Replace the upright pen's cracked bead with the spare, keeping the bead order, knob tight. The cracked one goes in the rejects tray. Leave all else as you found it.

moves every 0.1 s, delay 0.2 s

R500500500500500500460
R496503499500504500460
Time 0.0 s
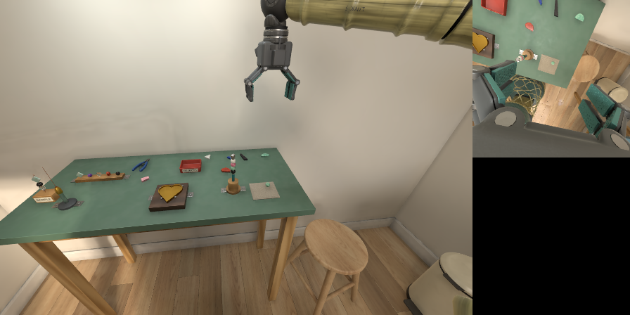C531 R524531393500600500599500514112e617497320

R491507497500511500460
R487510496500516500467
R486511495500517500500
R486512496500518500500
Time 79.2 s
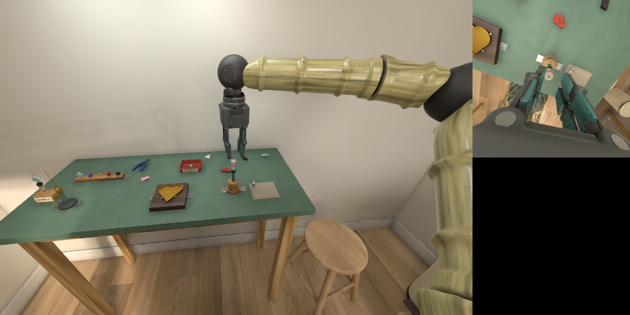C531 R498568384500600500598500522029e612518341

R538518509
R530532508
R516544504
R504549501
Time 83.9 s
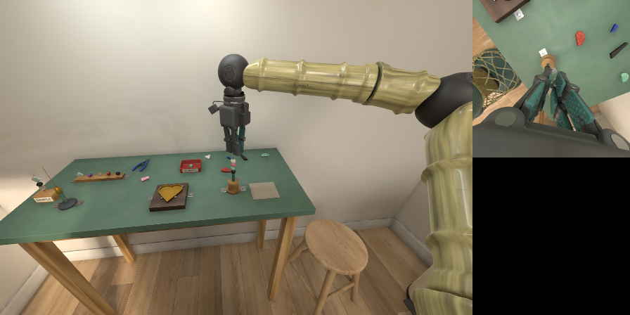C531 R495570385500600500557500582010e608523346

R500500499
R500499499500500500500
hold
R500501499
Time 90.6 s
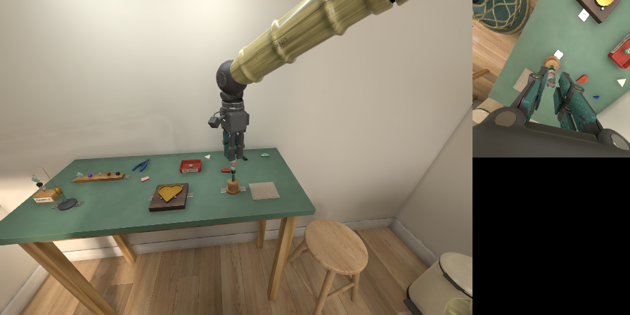C531 R495573383500600500438500579022e577469308

R499500500499447500500
R499500500500447500500e525525521
R500500499500447500500
R499500499499447500500
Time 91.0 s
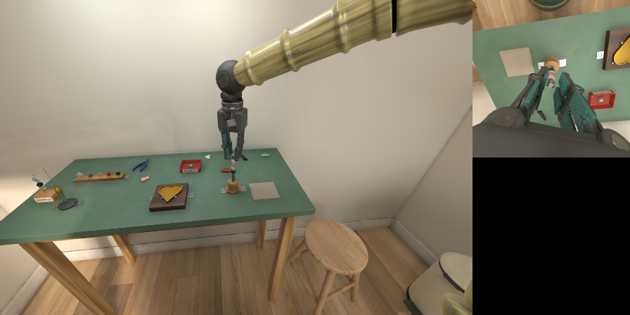C531 R495573384500600500401500511022e590480318

R499500500499448500500
R499501500500447501500
R500500500500447501500
R500500500500447500500
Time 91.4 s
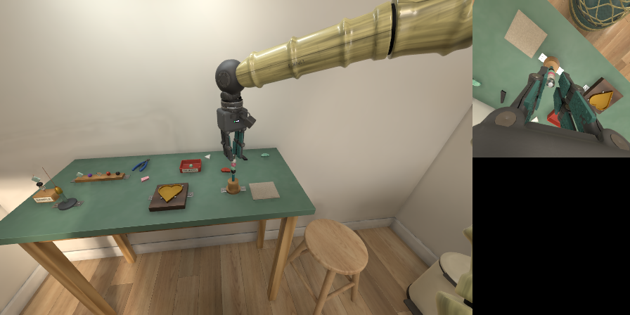C531 R495572383500600500422500437022e599491327

R499500500499447500500
R499500500499447500500
R500500500500447500500
R500501499500447500500
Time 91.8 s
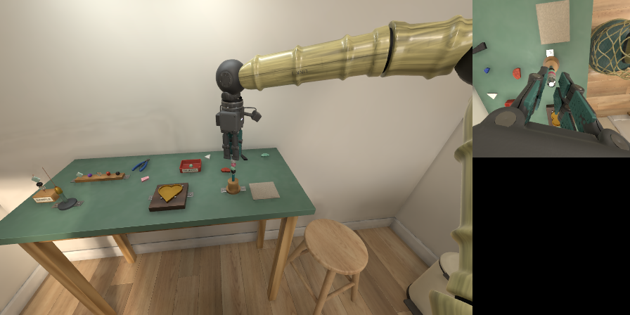C531 R495572384500600500492500400022e604502334

R499500499500447500500
R499500500500447500500
R499500500500447500500
R499500500500447500500
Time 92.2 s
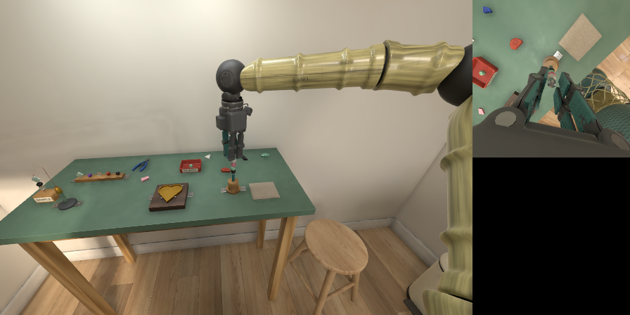C531 R495572383500600500566500425022e607511339

R499500500500448500500
R499500500500448500500
R500500500500447500500
R500500500500447500500
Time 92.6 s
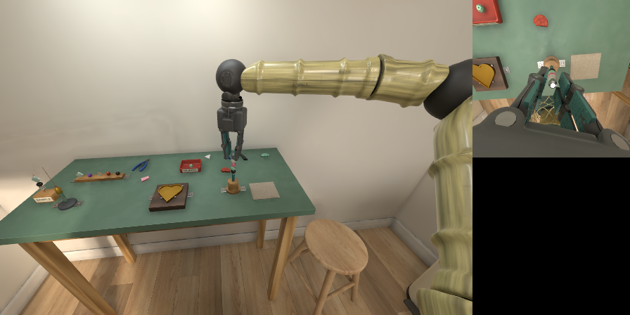C531 R495572384500600500600500494022e609519344

R499500500500447500500
R499500500500447499500
R499500500500450499500
R500500499500469500500
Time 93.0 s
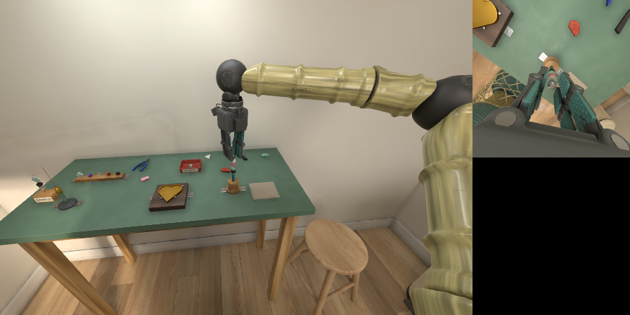C531 R495572384500600500574500567022e609526347

R500501499500489500500
hold
R499500500500500500485
hold
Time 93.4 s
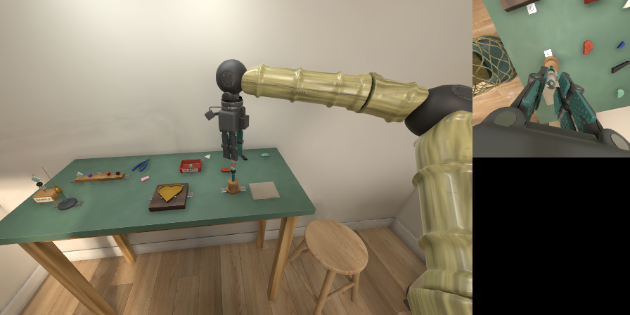C531 R495573384500600500544500590022e609529348

hold
hold
R499499500500504500500
R499499500500522500500
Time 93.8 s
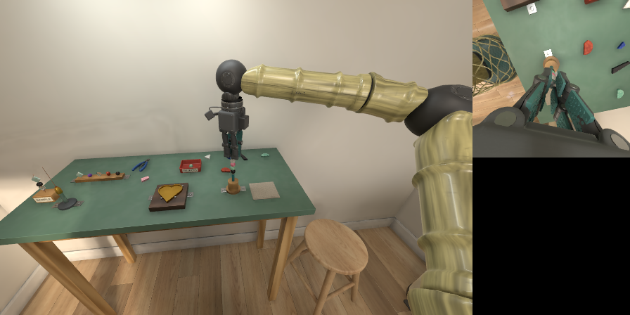C531 R495573384500600500544500590010e609529348

R500499499500542500500
R500499499500552500500
R500499499500553500500
R500500500500553500500
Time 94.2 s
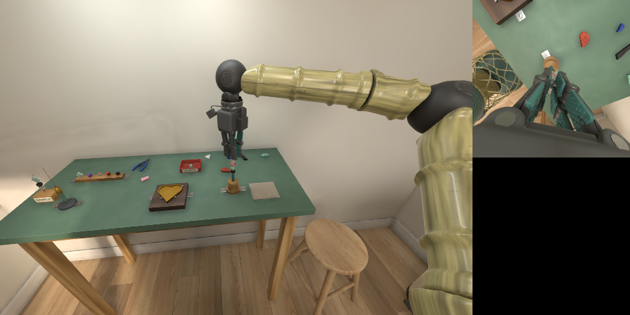C531 R495573384500600500577500564010e609524346

R500500500500553500500
R500499500500553500500
R499499500500553500500
R499499500500553499500
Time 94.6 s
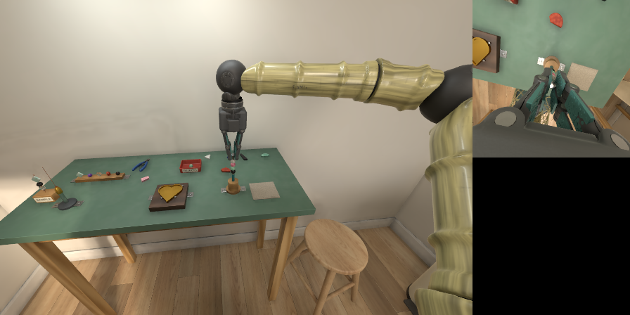C531 R495573384500600500599500490010e608516342

R499499499500553499500
R500499499500553500500
R500499499500553500500
R500499500500553500500
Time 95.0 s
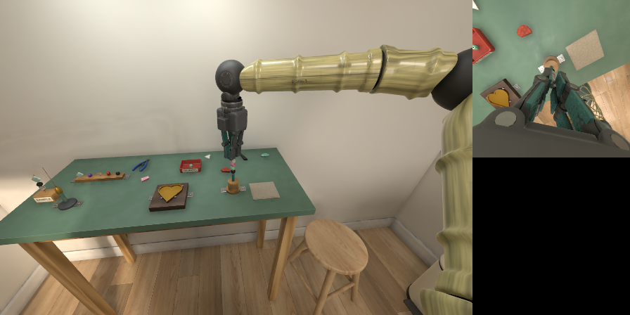C531 R495573384500600500562500421010e606507337

R500499500500553500500
R500499500500553500500
R500499500500553500500
R500499499500553499500
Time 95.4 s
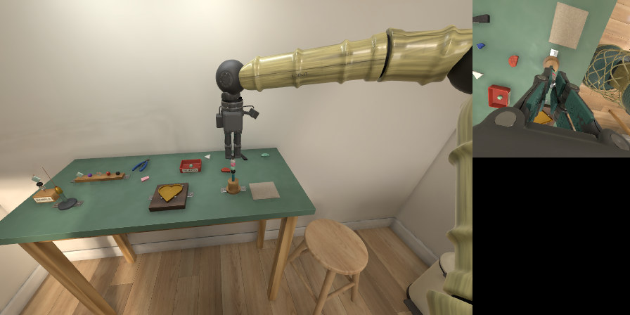C531 R495573384500600500487500401010e603498331

R500499499500553499500
R500499500500553499500
R500499500500553500500
R500499500501553500500
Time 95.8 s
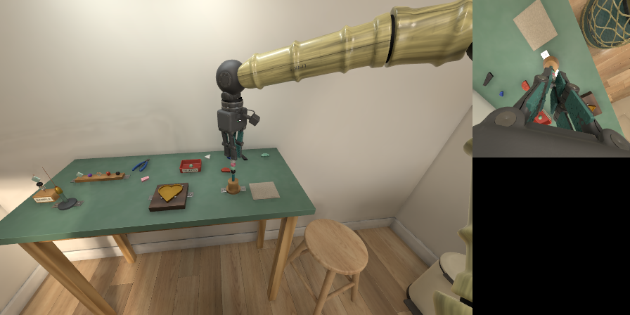C531 R495573384500600499420500440010e596488325

R500499500501553499500
R500499500500553499500
R500499500500553499500
R500499499500553500500
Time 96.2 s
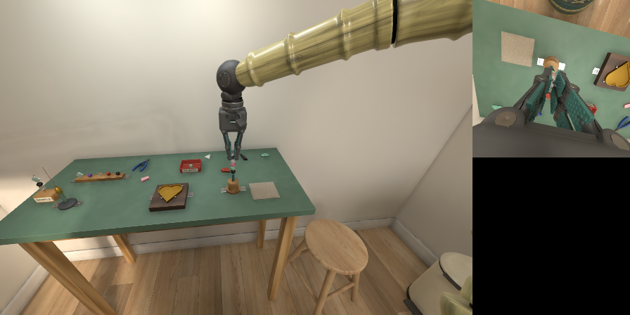C531 R495573384500600500401500516010e587477316

R500499499501553500500
R500499500500553499500
R500499500500553499500e459478475
R500499500500553499500
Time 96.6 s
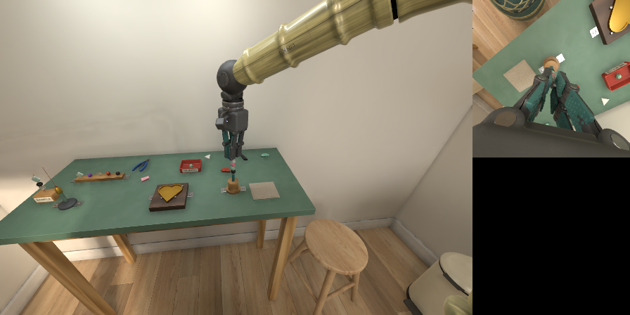C531 R495573383499600500443500582010e574467306

R500499500501549499500
R500499500501530499500
R500499500500511499500
hold
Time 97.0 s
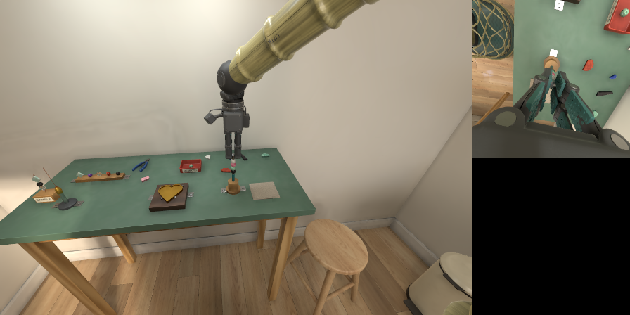C531 R495573384500600500513500599010e559461297

hold
hold
R500500500500499500512
hold
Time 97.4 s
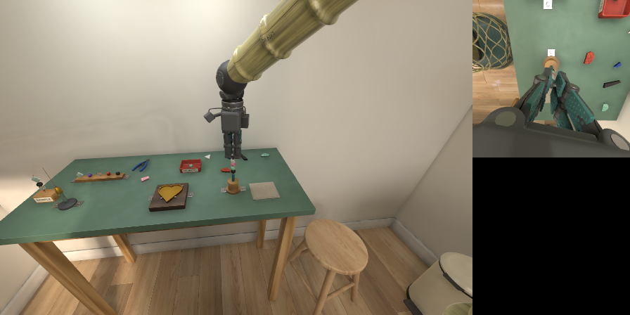C531 R495573384500600500517500599010e559461297

hold
hold
R500499499500493500500
R500500499500473500500
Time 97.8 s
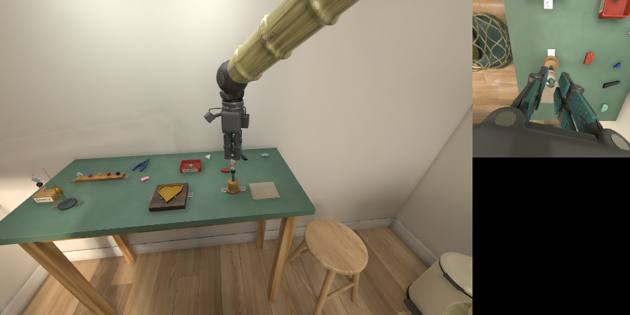C531 R495573384500600500516500599022e559461297

R500500500500456500500e532513519
R500501501500448500500
R499500500500447500500
R499500499500447500500
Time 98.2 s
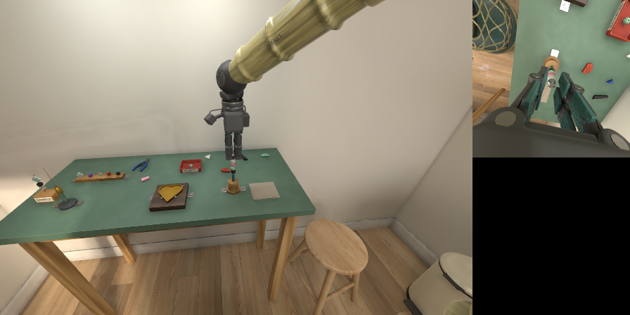C531 R495572384500600500471500596022e571466304

R500500500500447500500
R500500500499447500500
R499500500499447500500
R499501499500447500500e524524521
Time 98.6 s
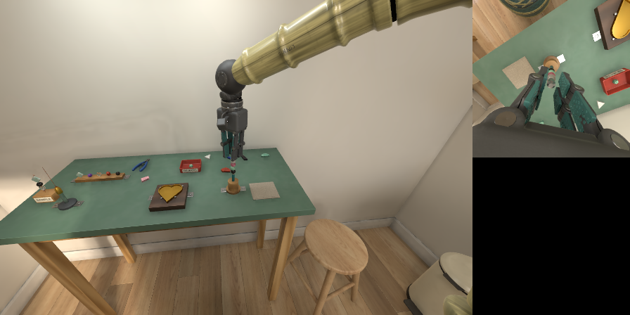C531 R495572384500600500411500545022e586476315

R499500499500447500500
R499500499499447500500
R500501500499448500500
R500501500500448501500
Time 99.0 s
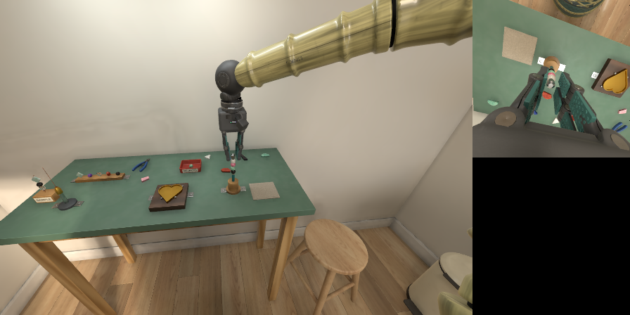C531 R495572383501600500405501467022e596487324

R499500500500447501500
R499499500500447500500
R499500500500447499500
R500500499499447500500
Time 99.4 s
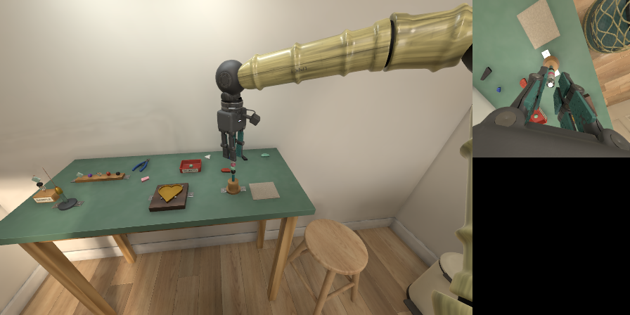C531 R495573384500600501457500410022e602498332

R500500499499447500500
R500500501500447500500
R499501500500447500500
R499500499500447500500
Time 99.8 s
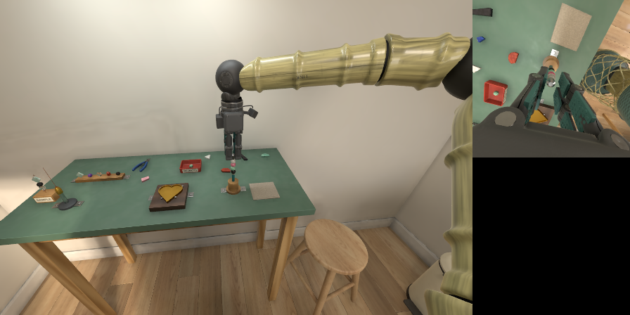C531 R495573383500600500534500406022e606508337

R499500500500447500500
R499500500500447500500
R499501500500447500500
R500500499500447499500
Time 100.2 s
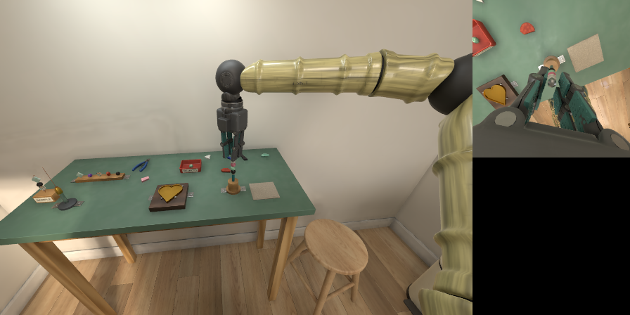C531 R495573384500600500591500459022e608516342

R500500500500447499500
R499500500500447500500
R499500500499447500500
R500500499500447500500
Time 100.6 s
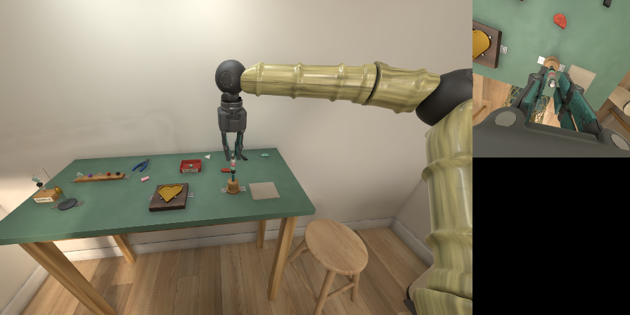C531 R495573384500600500593500537022e609524346

R499500499500453500500
R500500499500473500500
hold
hold
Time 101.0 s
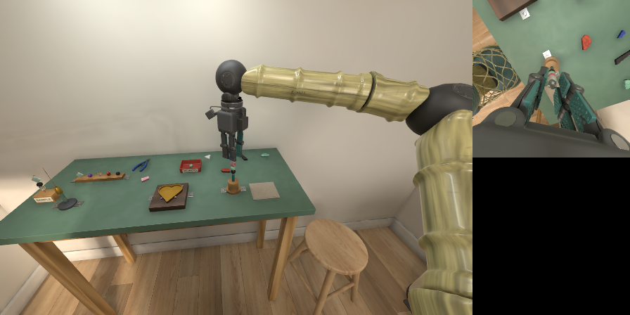C531 R495573383500600500546500589022e609529349

R499500500500500500485
hold
hold
hold
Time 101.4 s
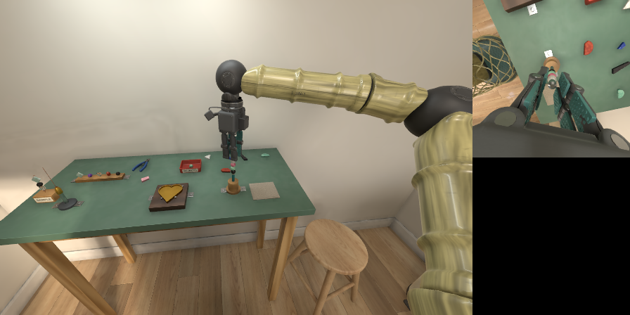C531 R495573383499600500544500590011e609529349

R500499500500507500500
R500499500500527500500
R499500500500545500500
R499499499500552499500
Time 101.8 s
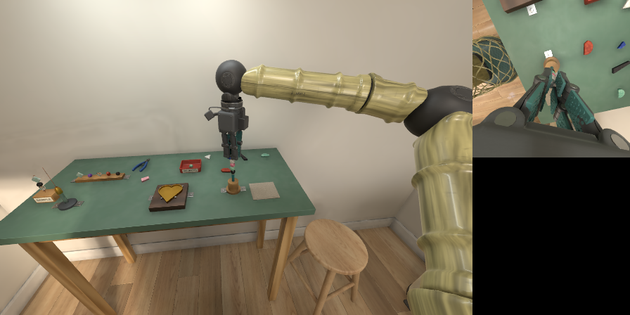C531 R495573383499600500552500585010e609528348

R500499499500552499500
R500499499500553500500
R500499500500553500500
R500499500500553500500
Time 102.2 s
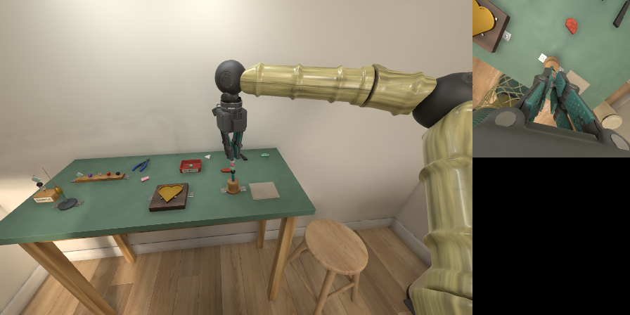C531 R495573383500600500597500525010e609520344

R499500500500553500500
R500499499500553500500e496484491
R500499499500553500500
R500499500500553500500
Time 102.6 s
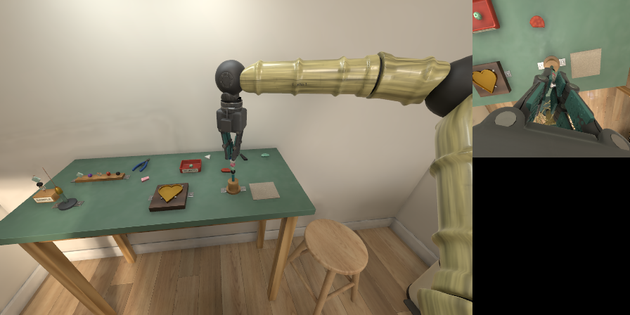C531 R495573384500600500586500448010e607512340

R500499500500553500500
R500499500500553500500
R500500499500553500500
R499500499500553500500
